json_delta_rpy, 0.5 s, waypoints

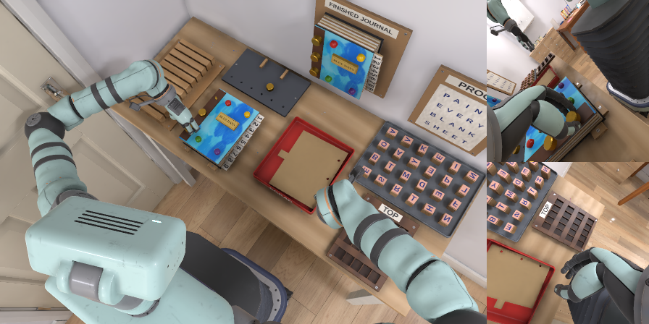R 394 -159 162, 29 64 -71, -28 -65 -71, 20, tips 13 23 104, 20 56 105, 5 56 105. L 422 286 62, 0 0 -100, 7 100 0, 16, tips 14 -25 104, 21 -53 105, 6 -54 105. Base. Camera 163 -223 1029, 24 29 -92, 54 -83 -12

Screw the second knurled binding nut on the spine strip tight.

{"right": {"position": {"x": 0.1, "y": -1.0, "z": -0.3}, "rotation": {"roll": 0.1, "pitch": 0.0, "yaw": 0.0}, "thumb": {"thumb_x": 0.0, "thumb_y": -0.8, "thumb_z": -0.1}, "index": {"index_x": 0.9, "index_y": 0.4, "index_z": 0.0}, "middle": {"middle_x": 0.0, "middle_y": 0.6, "middle_z": -0.2}}, "left": {"position": {"x": 0.0, "y": -1.6, "z": 0.7}, "rotation": {"roll": -0.1, "pitch": 0.3, "yaw": -27.4}, "grip": 0.23, "thumb": {"thumb_x": 0.0, "thumb_y": 1.2, "thumb_z": 0.0}, "index": {"index_x": -0.4, "index_y": -1.9, "index_z": -0.1}, "middle": {"middle_x": -0.1, "middle_y": -2.1, "middle_z": 0.1}}, "base": {"forward": 0.0, "left": 0.1, "turn_left": 0.0}}
